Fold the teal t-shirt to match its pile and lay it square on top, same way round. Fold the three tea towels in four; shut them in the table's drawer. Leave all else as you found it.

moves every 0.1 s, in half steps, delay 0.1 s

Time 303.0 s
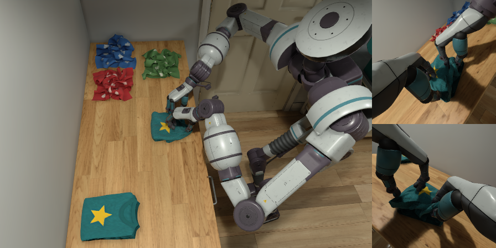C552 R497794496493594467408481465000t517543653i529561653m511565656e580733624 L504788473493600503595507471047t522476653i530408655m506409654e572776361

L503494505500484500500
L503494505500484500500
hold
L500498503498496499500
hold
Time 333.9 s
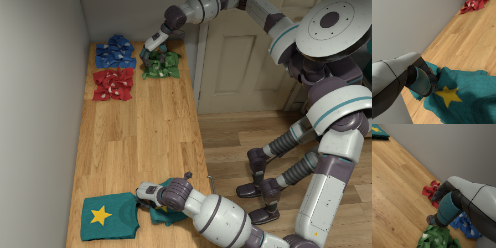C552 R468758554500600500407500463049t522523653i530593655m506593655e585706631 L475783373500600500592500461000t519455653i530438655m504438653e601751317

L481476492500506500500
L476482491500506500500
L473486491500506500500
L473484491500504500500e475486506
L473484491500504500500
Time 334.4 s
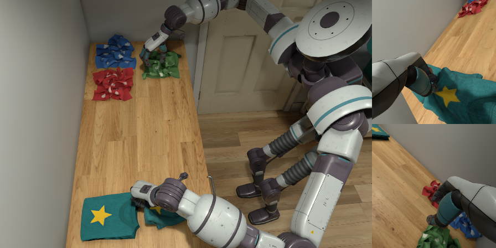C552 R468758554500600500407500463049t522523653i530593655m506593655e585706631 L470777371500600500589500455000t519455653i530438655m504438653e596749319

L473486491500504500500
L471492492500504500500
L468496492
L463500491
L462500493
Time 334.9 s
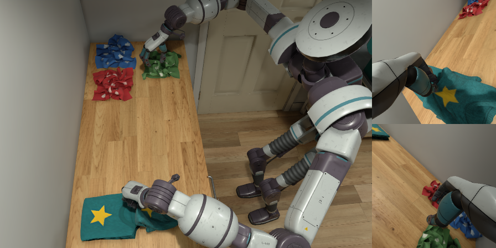C552 R468758554500600500407500463049t522523653i530593655m506593655e585706631 L464774369500600500588500452000t519455653i530438655m504438653e589747321

L465500492499502502500
L465498492
L465500492
L465500492
L477500497
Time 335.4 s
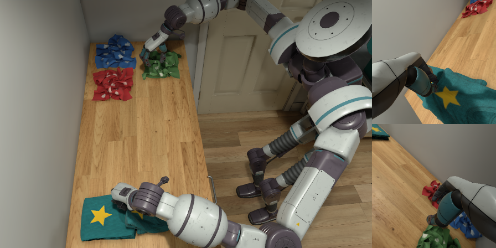C552 R468758554500600500407500463049t522523653i530593655m506593655e585706631 L454774367500600500587500451000t519455653i530438655m504438653e582746326

hold
hold
hold
hold
L500500500
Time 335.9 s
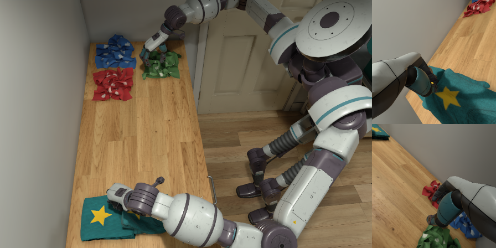C552 R468757554500600500407500463049t522523653i530593655m506593655e585706631 L451774367500600500587500451000t519455653i530438655m504438653e579746327

hold
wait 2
L488500498
L477500497500498500500
L470500496
L469502493500498500500
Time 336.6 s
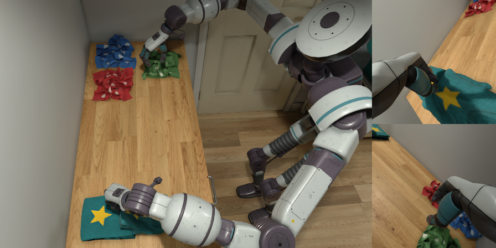C552 R468757554500600500407500463049t522523653i530593655m506593655e585706631 L449774367500600500588500452000t519455653i530438655m504438653e578745328

L469500493500498500500
L470500496500496500500
L473500496
L471502495500496500500
L470500496
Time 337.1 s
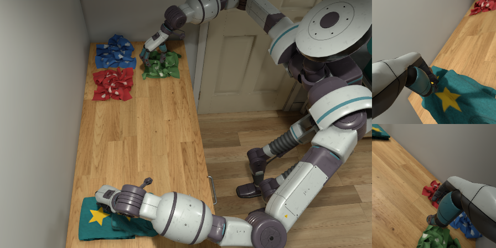C552 R468758554500600500407500463049t522523653i530593655m506593655e585706631 L441775365500600500589500454000t519455653i530438655m504438653e572744333

L470500496499498502500
L471502495497498503500
L471506495499496504500
L471506495499496504500e486492512
L470506496499498504500
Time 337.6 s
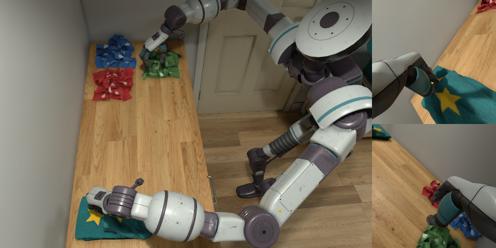C552 R468758554500600500407500463049t522523653i530593655m506593655e585706631 L433776364499600500590501457000t519455653i530438655m504438653e566742337

L471504495499498504500
L471508495499498504500
L471506495499498504500
L473504496499498504500
L481502498
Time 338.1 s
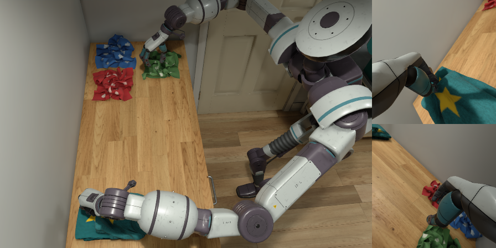C552 R468758554500600500407500463049t522523653i530593655m506593655e585706631 L425777363496600500591503458000t519455653i530438655m504438653e562740341

hold
hold
hold
hold
hold
hold
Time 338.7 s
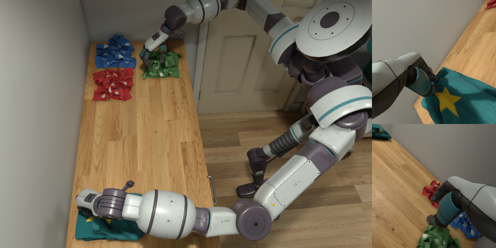C552 R468758554500600500407500463049t522523653i530593655m506593655e585706631 L423777362495600499591504458000t519455653i530438655m504438653e560740343

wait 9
L498490499500494500500
L500482497500490500500
L500474497500488500500
L500476497502488501500
L500476497502488501500
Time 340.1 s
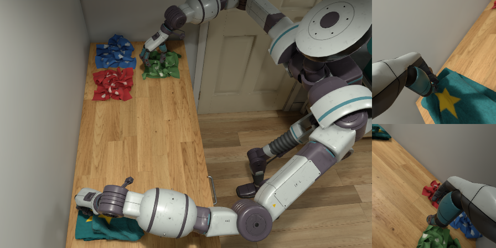C552 R468758554500600500407500463049t522523653i530593655m506593655e585706631 L423774362495600499593504465000t519455653i530438655m504438653e560739342

L500478497500488500500
L497476497500488500500
L493478497502488501500
L493480497500488503500
L491480498499488502500
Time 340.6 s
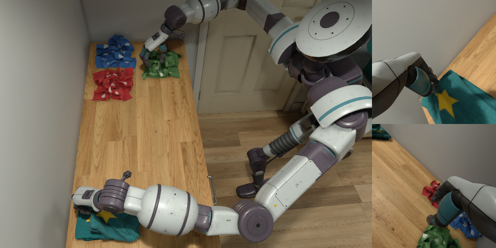C552 R468758554500600500407500463049t522523653i530593655m506593655e585706631 L422768361494600499597505475000t519455653i530438655m504438653e561738341

L493480497499490502500
L494482498500490503500
L497490497
hold
hold
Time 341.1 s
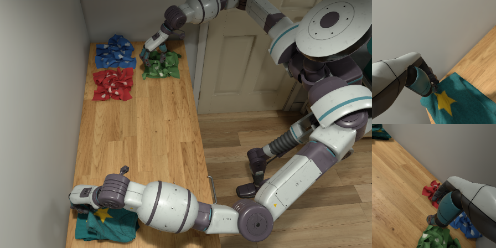C552 R468758554500600500407500463049t522523653i530593655m506593655e585706631 L421764360493600499598507482000t519455653i530438655m504438653e560737341

hold
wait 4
L496498505500494500500
L494494511501490498500
L492492514501488498500
L493492512500488500500e495492503
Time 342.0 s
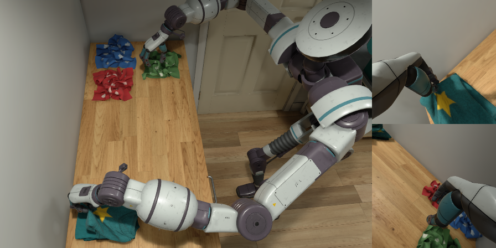C552 R468758554500600500407500463049t522523653i530593655m506593655e585706631 L420764362493600499599506487000t519455653i530438655m504438653e559736341

L493494512500488500500
L493492512500490500500
L492496514500490500500
L489498514500490500500
L489500514502490501500
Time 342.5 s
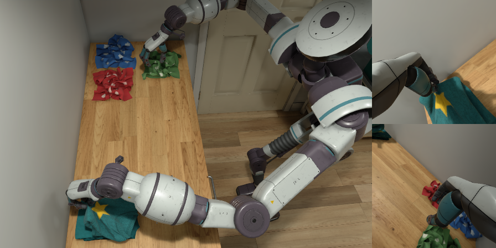C552 R468758554500600500407500463049t522523653i530593655m506593655e585706631 L418762365494600499600506497000t519455653i530438655m504438653e557735343

L490498512502490501500
hold
L497500503
hold
hold
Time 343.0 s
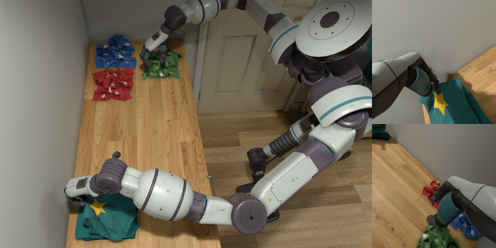C552 R468758554500600500407500463049t522523653i530593655m506593655e585706631 L417762367493600499600507502000t519455653i530438655m504438653e556735345

hold
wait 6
L502502491500504500500
L504506483498508499500
L504508475497512500500
L504508475499512502500
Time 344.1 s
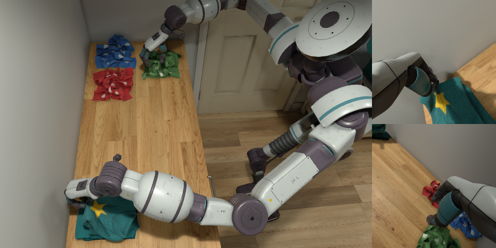C552 R468758554500600500407500463049t522523653i530593655m506593655e585706631 L417763365494600498600506498000t519455653i530438655m504438653e556735345

L504508475500512500500
L503508477500512500500
L498514483499510502500
L493522489499508502500
L489526494499506502500
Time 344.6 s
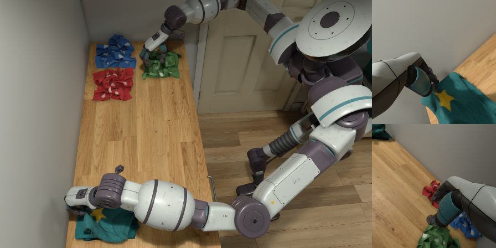C552 R468758554500600500407500463049t522523653i530593655m506593655e585706631 L417766359493600498599507488000t519455653i530438655m504438653e558735343

L489524494499506504500
L489524494499506504500
L491526492497506503500
L489524494497506503500
L491524498497506503500
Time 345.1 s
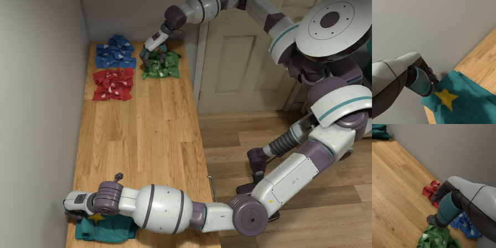C552 R468757554500600500407500463049t522523653i530593655m506593655e585706631 L414772358490599497598509482000t519455653i530438655m504438653e557737345

L489524501499506504500
L490524502499506504500
L490524502499506504500
L492522501497506503500
L494514501499504502500
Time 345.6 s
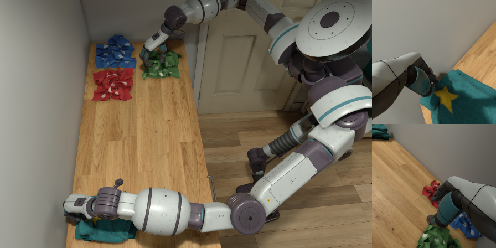C552 R468758554500600500407500463049t522523653i530593655m506593655e585706631 L412778358487599497597512477000t519455653i530438655m504438653e556739347

hold
hold
hold
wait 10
L499508502500502500500
L499514504500504500500
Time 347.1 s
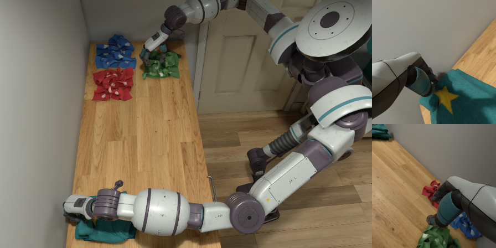C552 R468758554500600500407500463049t522523653i530593655m506593655e585706631 L411780358486599497596512475000t519455653i530438655m504438653e556740348

L498520506500506500500
L498518506500506500500
L498520506500506500500e499500502
L501516506500504500500
L500510503
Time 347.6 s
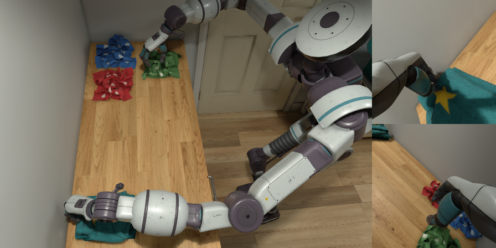C552 R468758554500600500407500463049t522523653i530593655m506593655e585706631 L411784359486599497595512471000t519455653i530438655m504438653e555741349

hold
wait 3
Lt506467486i498522490m502508496
Lt504482493i499507496m501498499
Lt503503499i499488501m501485501
Lt502512500i499486499m501486500
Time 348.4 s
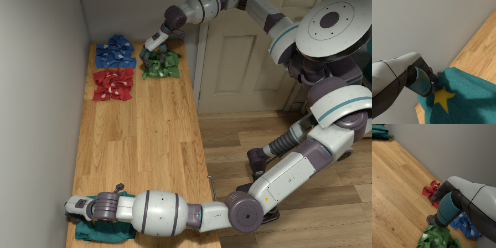C552 R468758554500600500407500463049t522523653i530593655m506593655e585706631 L411785360486599497595512471000t519454653i531438655m505437654e555741349

Lt503515501i500480500m501482501
Lt501514501m501490501
Lt501509500i500493500m500495500
hold
Li500502500m500501500
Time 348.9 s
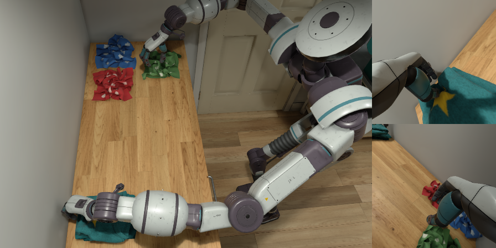C552 R468758554500600500407500463049t522523653i530593655m506593655e585706631 L411785360486599497595512471032t522469653i530416655m506417654e555741349

hold
Lt500500501
Lt500499501
Lt500498501
Lt499498500
Lt499498500
Lt499498500
hold
Lt500499500
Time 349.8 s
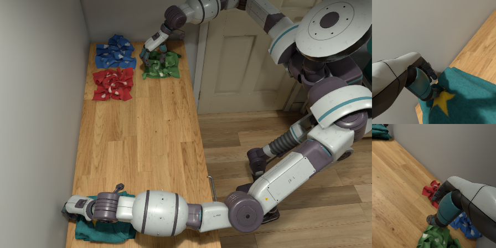C552 R468758554500600500407500463049t522523653i530593655m506593655e585706631 L411785360486599497595512471029t521467654i530418655m506418654e555741349

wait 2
L500484500
L503468500500500497500
L503456500
L503458500501502496500
L503460500501502496500
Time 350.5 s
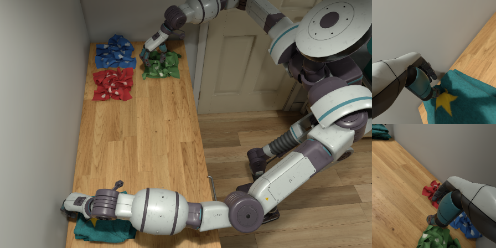C552 R468758554500600500407500463049t522523653i530593655m506593655e585706631 L411780360487599497595511471029t521467654i530418655m506418654e555739349

L504460498
L515462494500504497500
L530466488499510494500
L539468483499512494500
L541470484502514494500
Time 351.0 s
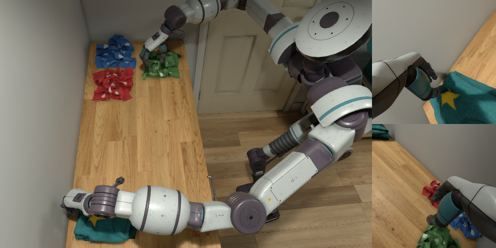C552 R467758554500600500407500463049t522523653i530593655m506593655e585706631 L416770358491600498594508466029t521467654i530418655m506418654e555735346

L541470484502514494500
L538470484501514493500
L538470484501512493500
L538470484501512493500
L540470486501514496500
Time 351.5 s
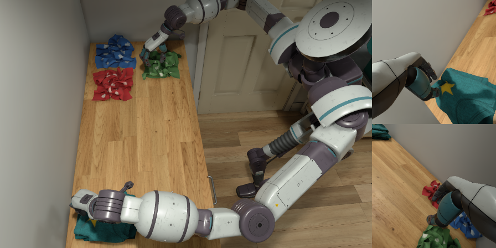C552 R467758554500600500407500463049t522523653i530593655m506593655e585706631 L426762354496600499589504455029t521467654i530418655m506418654e560733339

L538470484501514496500
L540470486501514493500
L537472486501512493500e513480480
L523480490
hold
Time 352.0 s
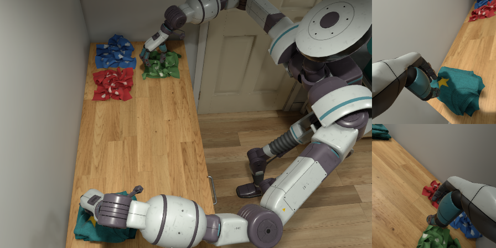C552 R467758554500600500407500463049t522523653i530593655m506593655e585706631 L436754351499600499584500446029t521467654i530418655m506418654e564730334

hold
hold
L512508510503494505500t500501500i500499500m500499500
L526514521507486513500t500503500i500496500m500496500
L536520526508480519500
